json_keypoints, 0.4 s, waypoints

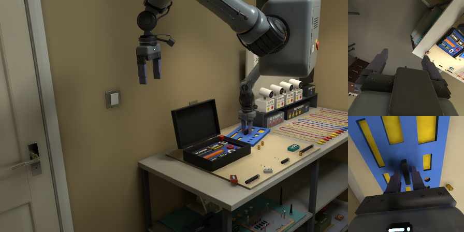R 323 -615 49, 0 0 -100, -99 13 0, 30. L 448 291 545, 0 0 -100, 0 -100 0, 94. Base. Camera -228 1445 803, 43 -85 -29, -90 -44 -4
{"right": {"points": [323.0, -615.6, 169.5, 347.6, -618.4, 49.4, 297.9, -611.8, 49.5]}, "left": {"points": [448.3, 290.8, 665.0, 448.2, 233.8, 545.0, 448.3, 347.8, 545.0]}, "base": [0.0, 0.0, 0.000]}

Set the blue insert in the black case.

{"right": {"points": [323.3, -615.6, 164.1, 348.1, -618.5, 44.1, 298.3, -612.0, 44.2]}, "left": {"points": [448.4, 290.7, 665.0, 448.3, 233.7, 545.1, 448.4, 347.7, 545.0]}, "base": [-0.1, -0.2, 0.000]}
